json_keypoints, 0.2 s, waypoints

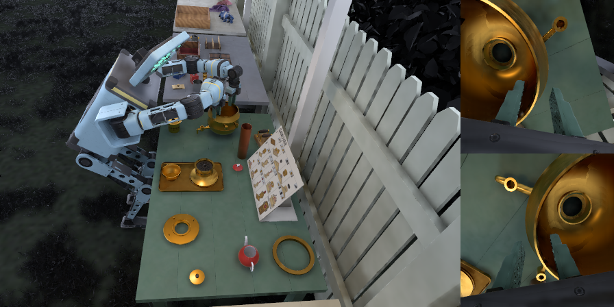R 547 58 169, 0 0 -100, 61 80 0, 35. L 652 196 169, 0 0 -100, 61 79 0, 35. Base. Camera 418 -1372 1155, 12 73 -67, 99 -8 9
{"right": {"points": [547.1, 58.5, 289.4, 530.5, 36.6, 169.4, 563.8, 80.3, 169.4]}, "left": {"points": [652.3, 196.3, 289.2, 668.9, 217.5, 169.1, 635.6, 174.2, 169.3]}, "base": [0.0, 0.0, 0.000]}

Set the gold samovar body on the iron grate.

{"right": {"points": [547.7, 57.7, 290.2, 540.8, 49.9, 170.1, 553.7, 66.8, 170.2]}, "left": {"points": [652.4, 196.4, 289.4, 659.4, 204.9, 169.4, 645.5, 186.9, 169.5]}, "base": [-0.1, -0.1, 0.000]}
